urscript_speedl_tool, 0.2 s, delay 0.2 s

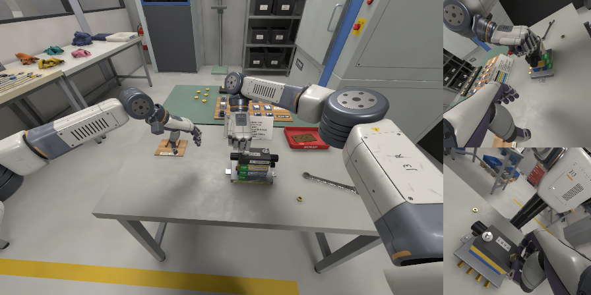R 75 411 428, 0 100 0, 5 0 -100, 5, tips 18 32 106, 19 60 108, 7 43 71, -10 40 63, -21 39 57. L -125 404 439, 0 100 0, -85 1 -53, 71, tips 15 -4 125, 21 -89 126, 4 -89 126, -12 -90 122, -28 -92 108. Base. Head -2 43. Camera 533, 0 68 73, 100 0 0

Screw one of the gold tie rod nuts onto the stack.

speedl(in_tool([-0.001, -0.004, 0.002, 0.02, 0.01, 2.11]), a=5) # right
rq_move(255) # right
set_thumb([-0.002, -0.020, 0.010]) # right
set_index([-0.004, 0.013, 0.010]) # right
set_middle([0.000, 0.000, -0.009]) # right
set_ring([0.001, 0.002, -0.013]) # right
set_little([0.000, 0.000, 0.000]) # right
speedl(in_tool([0.000, 0.000, 0.000, 0.00, 0.00, 0.00]), a=5) # left
rq_move(66) # left
set_thumb([0.000, 0.000, 0.000]) # left
set_index([0.000, 0.000, 0.000]) # left
set_middle([0.000, 0.000, 0.000]) # left
set_ring([0.000, 0.000, 0.000]) # left
set_little([0.000, 0.000, 0.000]) # left
set_base([0.000, 0.000, 0.00])
set_head([0.00, 0.00])
